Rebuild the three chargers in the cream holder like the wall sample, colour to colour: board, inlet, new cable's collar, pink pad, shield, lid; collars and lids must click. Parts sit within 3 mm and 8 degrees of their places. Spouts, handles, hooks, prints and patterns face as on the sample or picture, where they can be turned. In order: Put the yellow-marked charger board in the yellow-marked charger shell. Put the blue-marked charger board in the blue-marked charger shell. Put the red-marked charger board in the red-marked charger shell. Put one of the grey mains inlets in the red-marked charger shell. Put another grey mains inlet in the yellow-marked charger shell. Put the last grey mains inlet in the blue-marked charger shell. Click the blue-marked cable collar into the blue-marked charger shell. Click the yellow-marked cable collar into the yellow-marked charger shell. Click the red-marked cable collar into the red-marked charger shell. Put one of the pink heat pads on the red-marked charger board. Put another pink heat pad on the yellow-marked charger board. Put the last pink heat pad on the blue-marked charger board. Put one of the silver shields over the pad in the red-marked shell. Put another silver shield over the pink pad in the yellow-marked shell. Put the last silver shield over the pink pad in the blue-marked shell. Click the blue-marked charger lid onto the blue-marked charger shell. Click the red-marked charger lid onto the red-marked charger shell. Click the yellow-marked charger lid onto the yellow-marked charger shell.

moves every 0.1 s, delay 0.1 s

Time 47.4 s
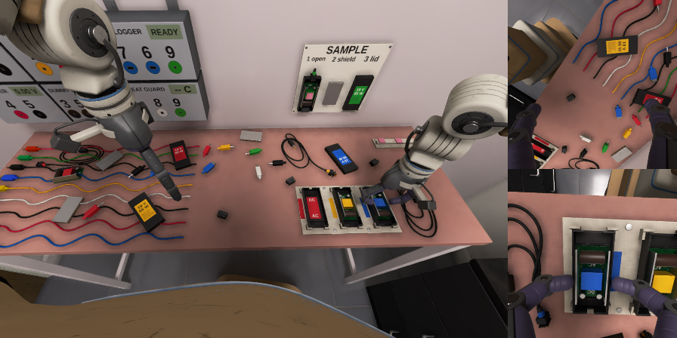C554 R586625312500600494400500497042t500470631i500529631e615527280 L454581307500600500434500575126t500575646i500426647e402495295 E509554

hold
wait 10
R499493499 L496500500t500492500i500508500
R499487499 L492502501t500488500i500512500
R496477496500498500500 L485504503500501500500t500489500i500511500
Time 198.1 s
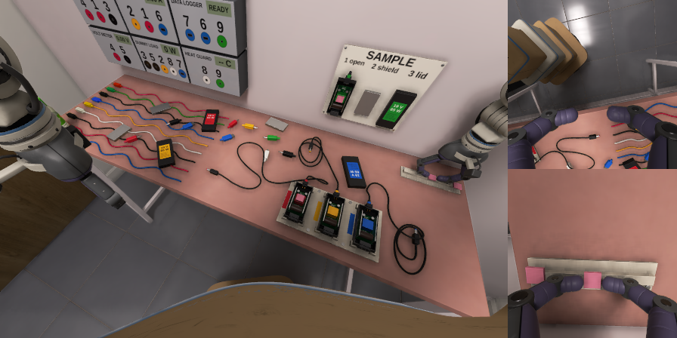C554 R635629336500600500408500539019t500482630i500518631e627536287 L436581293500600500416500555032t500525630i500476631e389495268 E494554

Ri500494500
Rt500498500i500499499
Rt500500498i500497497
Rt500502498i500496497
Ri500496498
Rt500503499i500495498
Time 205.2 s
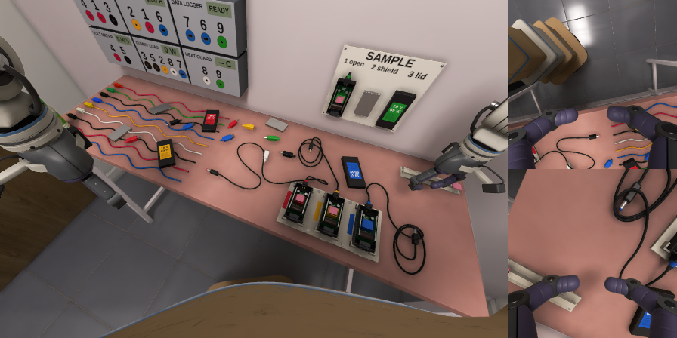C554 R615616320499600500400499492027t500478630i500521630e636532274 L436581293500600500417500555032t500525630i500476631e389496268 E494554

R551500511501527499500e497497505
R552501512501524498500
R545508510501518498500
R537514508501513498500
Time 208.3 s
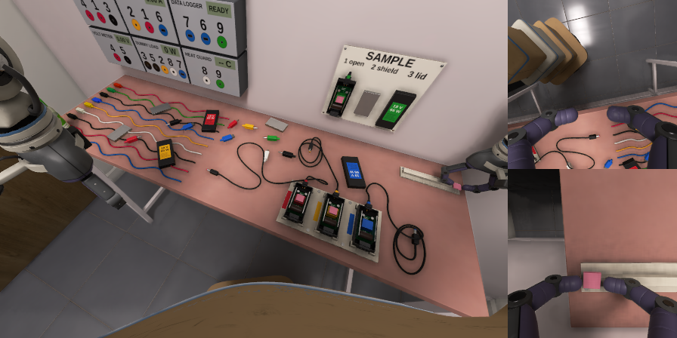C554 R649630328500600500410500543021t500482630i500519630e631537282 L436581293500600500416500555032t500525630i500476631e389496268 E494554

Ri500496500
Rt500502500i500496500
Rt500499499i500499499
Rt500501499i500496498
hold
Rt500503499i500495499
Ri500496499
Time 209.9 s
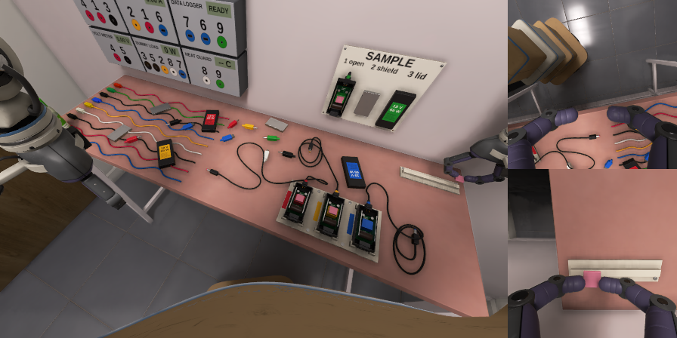C554 R639617328500600501410500543015t500484630i500515630e633533278 L435581293500600500417500555032t500525630i500476631e389496268 E494554

R449491497e497493504
R447494497e494491509
R446495496e491491513
R446496495e488491517
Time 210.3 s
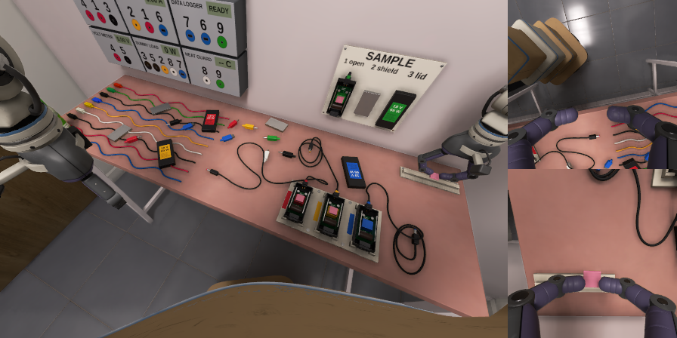C554 R618614327501600500410500543015t500484630i500515630e633530278 L436581293500600500416500555032t500525630i500476631e389496268 E494554

R447496495e486491519
R447495496e482489522
R448495496e479491524
R451495496e477491524
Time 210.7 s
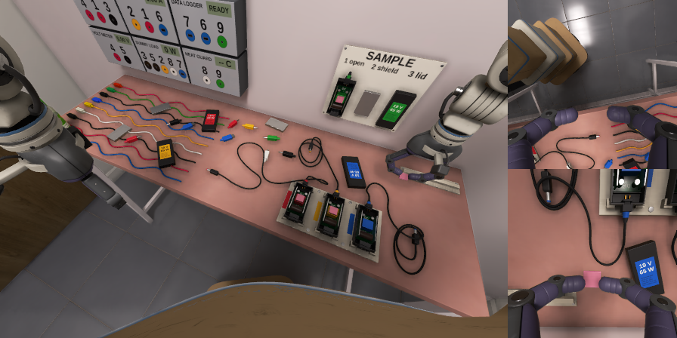C554 R596612326501600500410500543015t500484630i500515630e628525285 L436581293500600500417500555032t500525630i500476631e389496268 E494554

R458496496e477488521
R471497497e482491515
R482497498500500500500e489497510
R492498498e495499505
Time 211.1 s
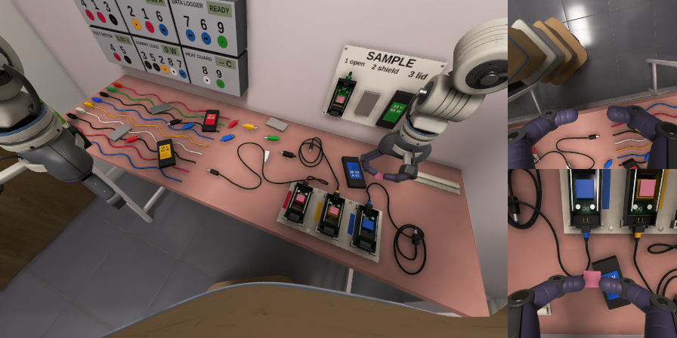C554 R581611324500600500410500543015t500484630i500515630e620521293 L436581293500600500417500555032t500525630i500476631e390496268 E494554

R497499499500500501500e498500502
hold
hold
hold
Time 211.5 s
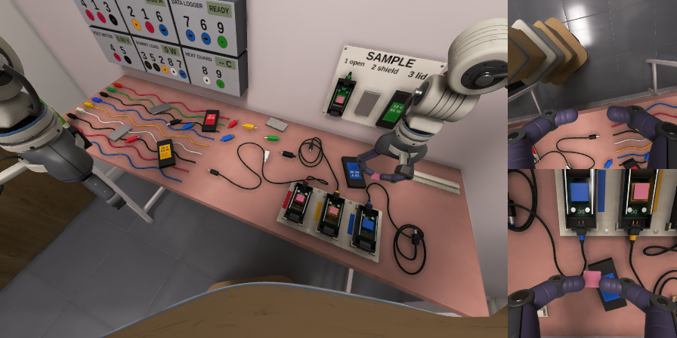C554 R580611324500600500410500543015t500484630i500515630e618521294 L436581293500600500417500555032t500525630i500476631e389496268 E494554

hold
hold
R501498499
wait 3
R499499498 B500500497
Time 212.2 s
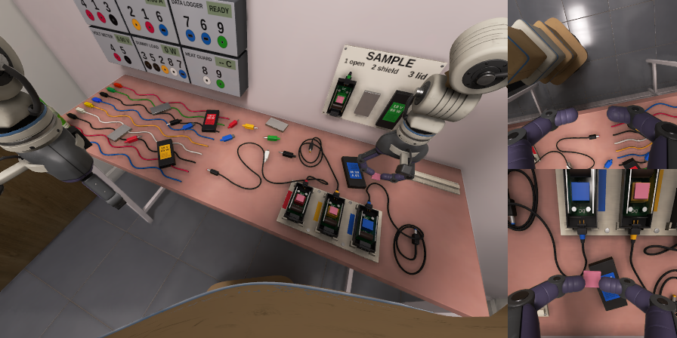C554 R580611325500600500410500543015t500484630i500515630e619521294 L436581293500600500417500555032t500525630i500476631e389496268 E494554

B501501489
B503502477
B505503464
B506503453
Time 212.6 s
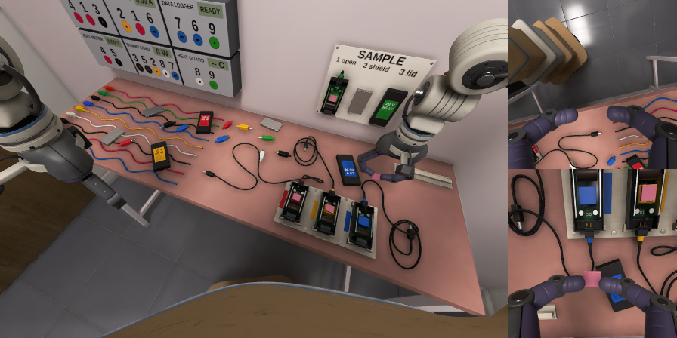C554 R580611325500600500410500543015t500484630i500515630e618521295 L436581293500600500417500555032t500525630i500476631e389496267 E494554

B506504444
B508505435
B509505430
B509505426
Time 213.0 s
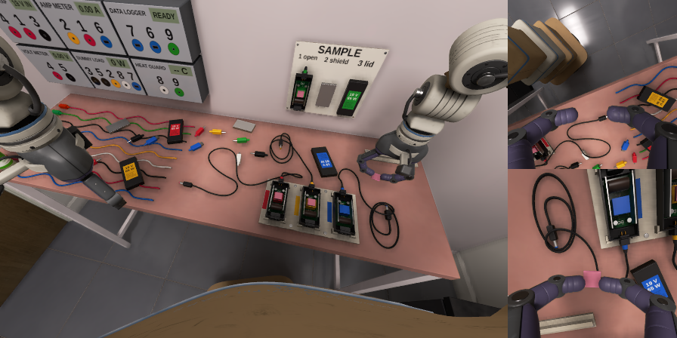C554 R580611324500600500410500543015t500484630i500515630e617521296 L436581293500600500417500555032t500525630i500476631e389496265 E494554

B509506422
B510506421
B510505425
B509505429
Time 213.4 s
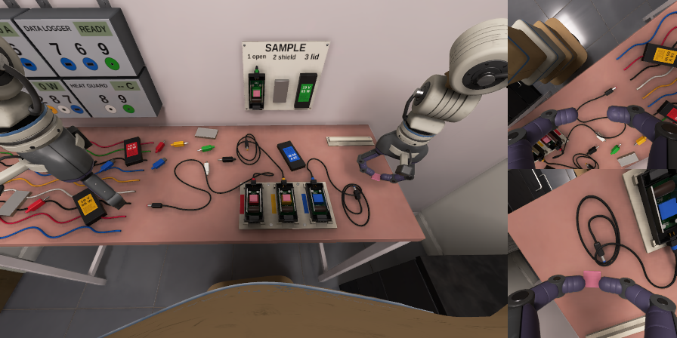C554 R580611324500600500410500543015t500484630i500515630e617521296 L436581293500600500417500555032t500525630i500476631e389496265 E494554

B508505435
B507504443
R499498499500500499500 B505503452
B504503463
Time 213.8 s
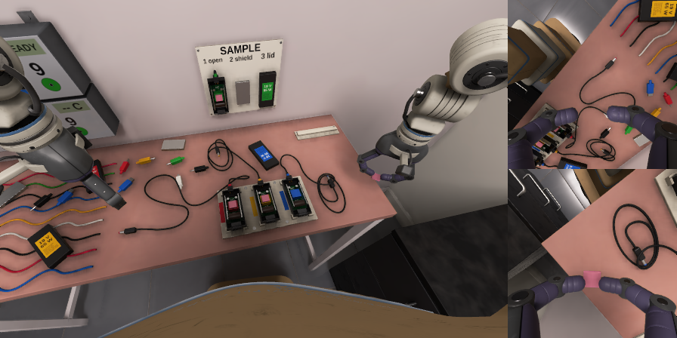C554 R580611324500600500410500543015t500484630i500515630e618521295 L436581293500600500417500555032t500525630i500476631e389496266 E494554

B503502476
B502501488
hold
hold
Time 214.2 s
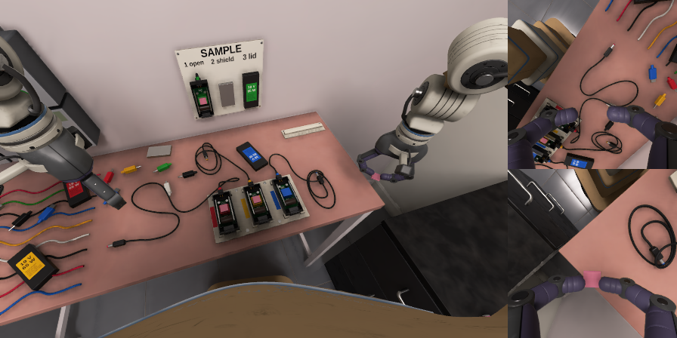C554 R580611324500600500410500543015t500484630i500515630e618521294 L436581293500600500417500555032t500525630i500476631e390496268 E494554

R496499498500494500500 B500500500
R491499498500487500500
R484500498500476500500
R476501498500466500500
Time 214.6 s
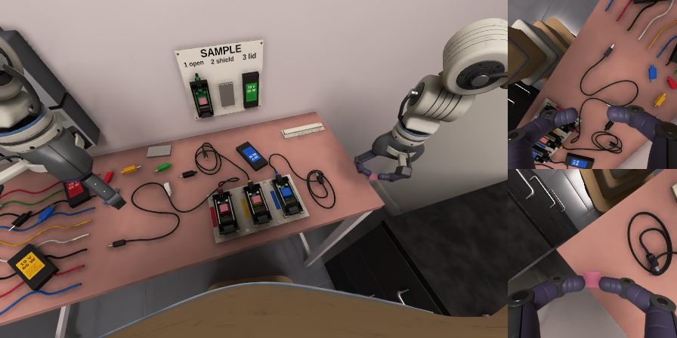C554 R577611324500600500405500530015t500484630i500515630e617521295 L436581293500600500417500555032t500525630i500476631e389496268 E494554

R468501497500459500500
R463501496500456500500e471494518
R460502496500455500500e466494519
R459502496500455501500e465495517
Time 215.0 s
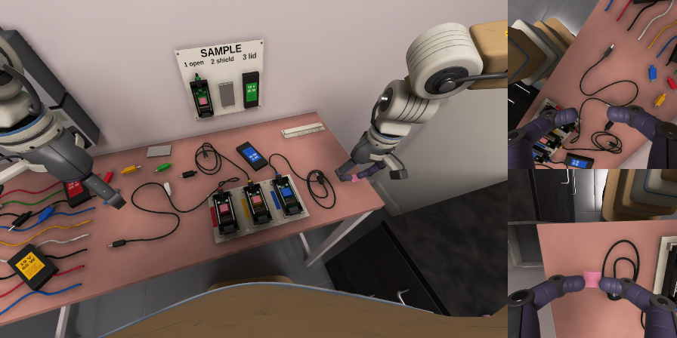C554 R563612323501600500405501469015t500484630i500515630e608519301 L436581293500600500416500555032t500525630i500476631e390496268 E494554

R459502496500454501500
R460502496500455501500
R459503496500455501500
R460503497500455500500
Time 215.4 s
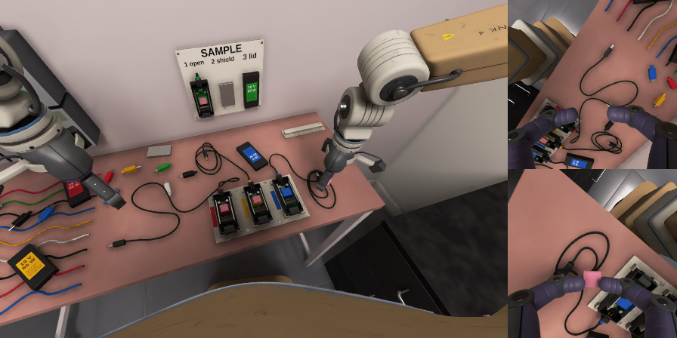C554 R546614322500600500446500416015t500484630i500515630e592517308 L436581293500600500417500555032t500525630i500476631e390496268 E494554

R460506497500454500500
R463509496500457501500e460501505
R468512497500463501500e466505504
R476514498501472501500e473509503
